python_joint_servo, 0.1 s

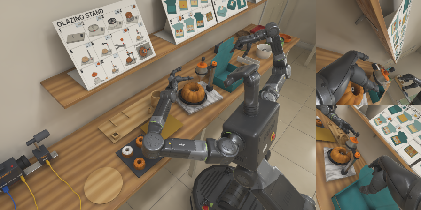R joints 131 88 -53 104 116 -97 0, 370 -399 300, 22 14 -97, 83 50 26, 48, tips 15 4 125, 13 90 128, 7 43 74, -10 40 66, -22 39 59. L joints 113 44 -86 110 117 -6 70, 521 -52 256, -28 -96 0, -96 28 0, 96, tips 15 9 124, 24 -102 126, 6 -103 125, -10 -40 66, -21 -39 59. Torso joints 117. Base. Camera -46 829 987, 48 -54 -69, -75 -67 0
right.servo_j([2.283, 1.529, -0.920, 1.807, 2.023, -1.688, -0.004])
right.gripper.move(0.048)
right.move_thumb(0.015, 0.004, 0.125)
right.move_index(0.013, 0.090, 0.128)
right.move_middle(0.007, 0.043, 0.074)
right.move_ring(-0.010, 0.040, 0.066)
right.move_little(-0.022, 0.039, 0.059)
left.servo_j([1.964, 0.759, -1.506, 1.919, 2.046, -0.106, 1.224])
left.gripper.move(0.096)
left.move_thumb(0.015, 0.009, 0.124)
left.move_index(0.024, -0.102, 0.126)
left.move_middle(0.006, -0.103, 0.125)
left.move_ring(-0.010, -0.040, 0.066)
left.move_little(-0.021, -0.039, 0.059)
torso.move(0.117)
base.move(0.000, 0.000, 0.000)

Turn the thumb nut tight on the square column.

finish()
